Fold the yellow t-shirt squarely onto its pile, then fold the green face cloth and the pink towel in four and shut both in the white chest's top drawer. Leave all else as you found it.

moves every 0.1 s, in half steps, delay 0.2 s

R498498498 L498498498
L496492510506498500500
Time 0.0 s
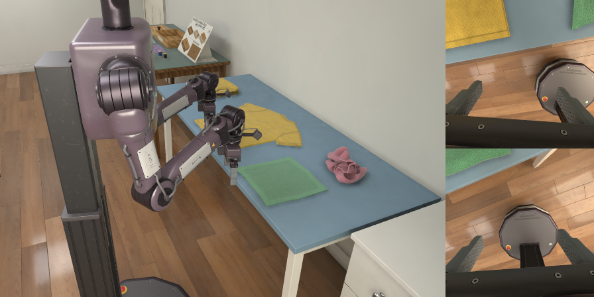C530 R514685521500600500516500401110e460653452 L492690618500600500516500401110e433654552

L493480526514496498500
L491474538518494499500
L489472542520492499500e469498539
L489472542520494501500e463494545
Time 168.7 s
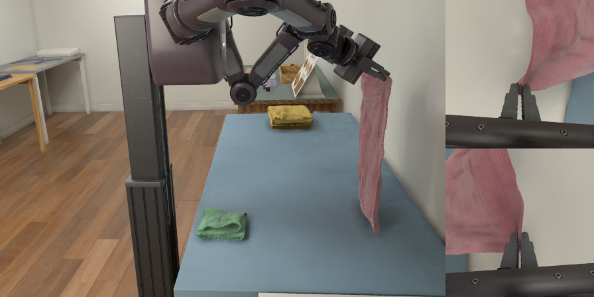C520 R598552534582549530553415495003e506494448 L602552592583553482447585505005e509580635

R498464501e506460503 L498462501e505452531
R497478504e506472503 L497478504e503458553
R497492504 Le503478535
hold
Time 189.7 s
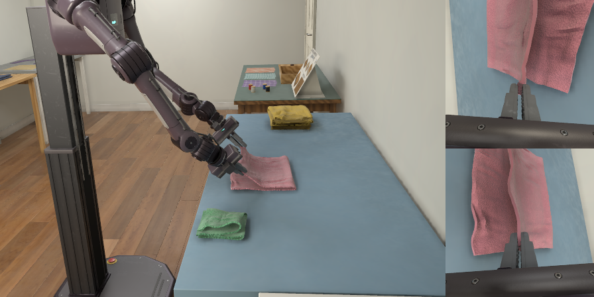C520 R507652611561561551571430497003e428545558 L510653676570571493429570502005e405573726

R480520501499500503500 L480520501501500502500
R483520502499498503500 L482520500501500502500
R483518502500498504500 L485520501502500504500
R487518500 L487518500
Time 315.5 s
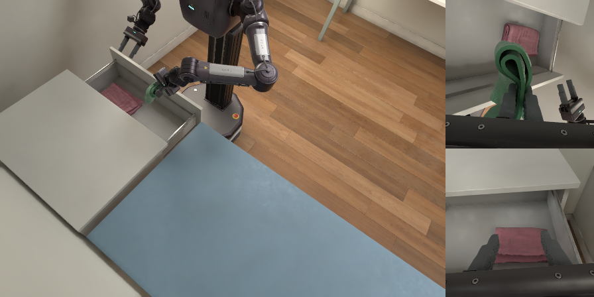C560 R397770534451549428418500557061e391692627 L441756472447575540440434544010e552704447

R516512532491504507500 L459524511
R517514531490504506500 L461524512
R516516528490502506500e510540499 L464526514
R515514523492502505500e520532517 L471524511
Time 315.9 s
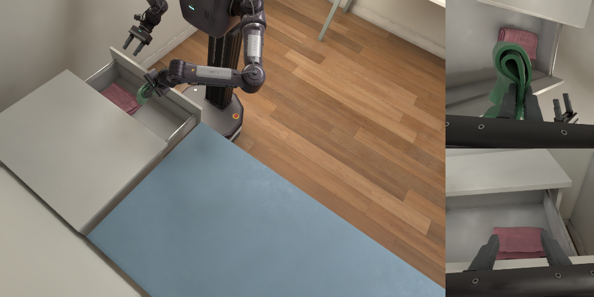C560 R400773541447542426419500558061e391700624 L431761474447575540440434545010e541707447

R513510522495502504500e525524521 L478522510
R512510519495502504500e525520524 L481522509
R513516522495502504500e529522526 L477532512
R514522527495500504500e530520527 L471542513
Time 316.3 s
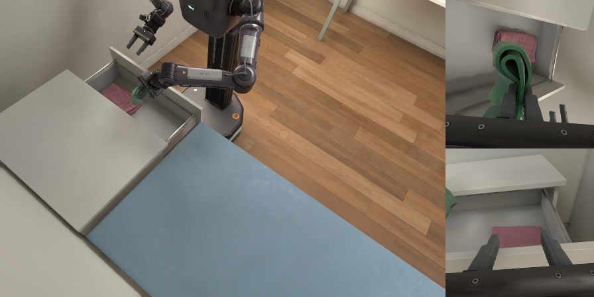C560 R402776546445535425420500559061e396706629 L424767476447575540440434545010e535710449

R517528531495500504500e533524527 L469550517
R517536533495500504500e537530524 L472554516e463516515
R517540531495500504500e538534518 L475554515
R517542526495500504500e538534515 L478552513
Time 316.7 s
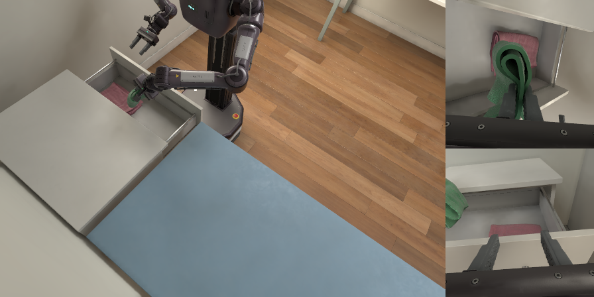C560 R406783553443530424420500560061e403711635 L417779480447575540440434545010e527714452

R514542520495500504500e539534513 L486552512
R511540513494500503500e540532512 L488548512
R508538507496500502500e536528510 L489548510
R502536504e532522509 L490550508
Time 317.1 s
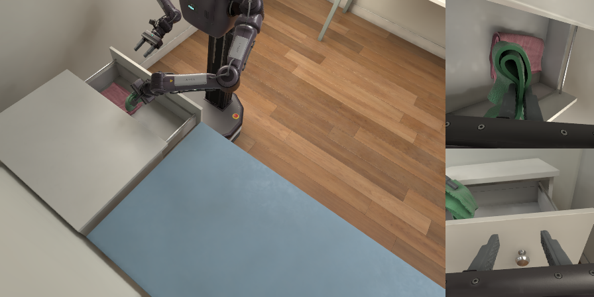C560 R408792557442526423420500560061e412719638 L413790482447575540440434545010e521718456

R502534501e530518508 L493546508
R503534499e531518507 L495542504
R501534498e529518506 L502538501
R499534497e529516506 L504534500
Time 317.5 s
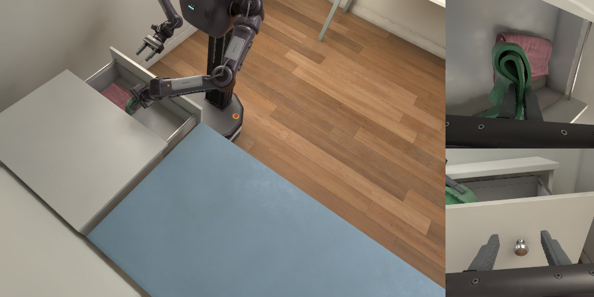C560 R408801558442524422420500560061e419724640 L410802484447575540440434545010e517722460

R499532495503500499500e530516504 L509530496
R499532495e531516502 L510526494
R495532492e525520496 L515522490
R493532491 L519518488
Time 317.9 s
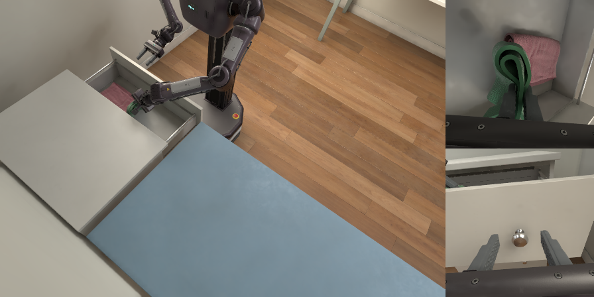C560 R408808557442525423420500560061e427728641 L411808484447575539440434545010e516725462

R497522494 L525516482
L530516481
R503500499 L531518479
L527518481
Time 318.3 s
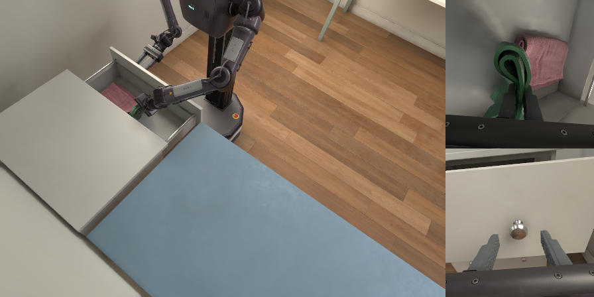C560 R406814556442525423420500560061e429731639 L415813480447575539440434545010e520726461

L525522482
L523522485
L522522487
L522524487
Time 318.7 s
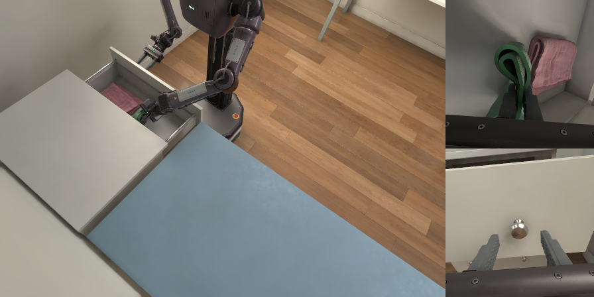C560 R406814555442526423420500560061e429731639 L421818476447575540440434545010e522727461

L519522488
L515518490
L511516493
L509514496497502498500
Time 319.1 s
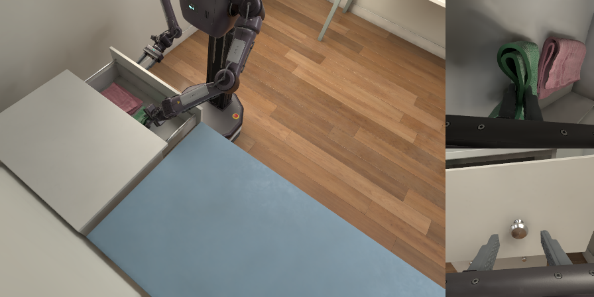C560 R406814555442526423420500560061e429731639 L425823473447575540440434545010e523729462

L508512498
L506510497
L506510497498500499500
L505508499
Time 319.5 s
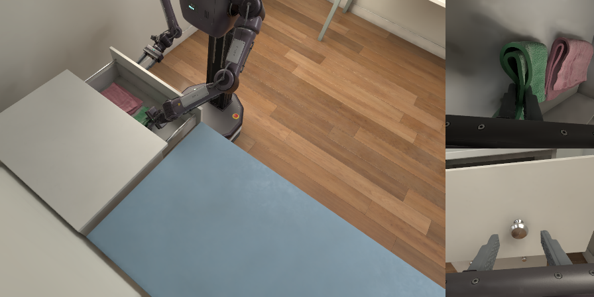C560 R406814555442526423420500560061e429731639 L426826472448576539439435546010e522730463

hold
L503500499
hold
hold
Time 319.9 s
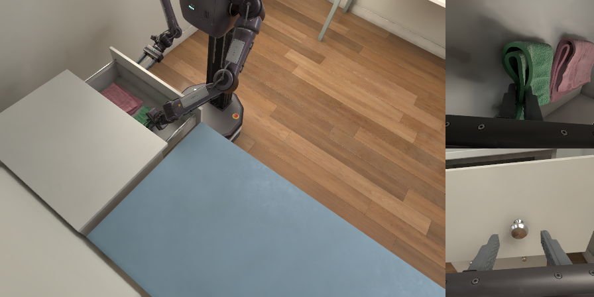C560 R406814555442526423420500560061e429731639 L427828472448576539439435546010e522730463

L502498501500500500510
hold
hold
hold
L502498501498500499507
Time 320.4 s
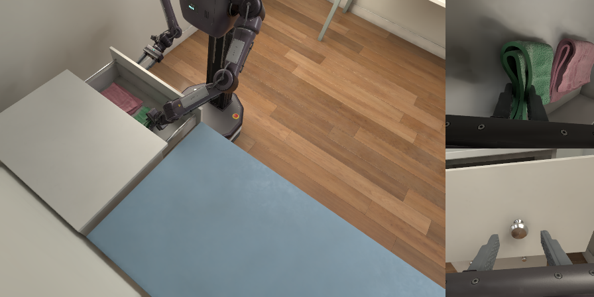C560 R406814555442526423420500560061e429731639 L427828472448576539439435545020e522730463

hold
L503496499498500499508
L503494499
L503494499498500499507
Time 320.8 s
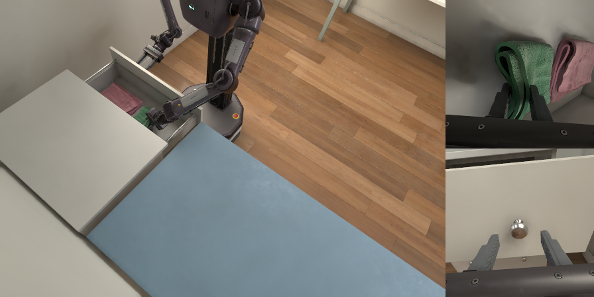C560 R406814555442526423420500560061e429731639 L427827472449577538438436546035e522730463

L504494498498500496500
L504494498
L505496499498500496500
L509496496496500495500
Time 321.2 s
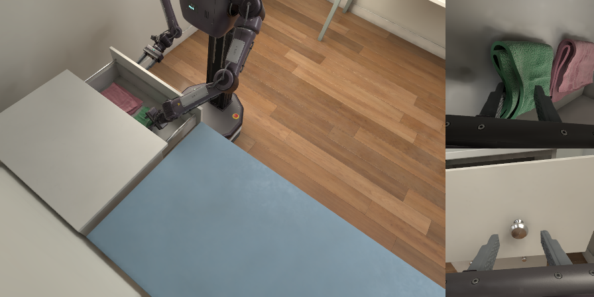C560 R406814555442526423420500560061e429731639 L427827471450579537437438547042e522729462

L514496492493500491500
L519494488492500490500
L523492485490500489500e500482484
L526494483491500488500
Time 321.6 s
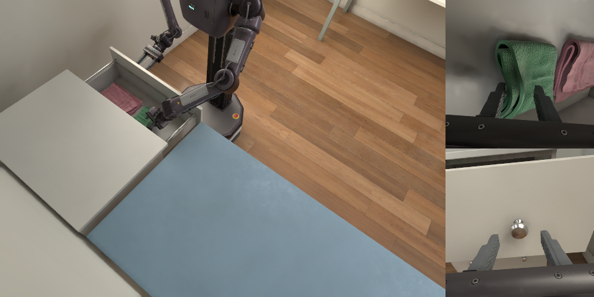C560 R406814555442526423420500560061e429731639 L430826469456584532433445550042e523727461

L524492484491500488500
L522490487491500488500
L518484490493502489500
L514478492494500490500
